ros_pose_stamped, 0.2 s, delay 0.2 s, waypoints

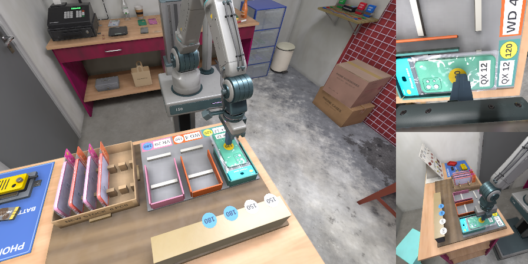R 495 58 73, 0 0 -100, -100 -3 0, 0. Base. Camera 899 -163 595, -67 18 -73, 26 96 -1
pose: {position: {x: 0.4948, y: 0.0576, z: 0.0734}, orientation: {x: 0.719, y: -0.695, z: 0.001, w: 0.001}}
gripper: {position: 0.0000}
base: {forward: 0.0000, left: 0.0000, turn_left: 0.000}

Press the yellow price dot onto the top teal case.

pose: {position: {x: 0.4953, y: 0.0564, z: 0.0589}, orientation: {x: 0.719, y: -0.695, z: -0.005, w: 0.005}}
base: {forward: -0.0003, left: 0.0000, turn_left: 0.000}
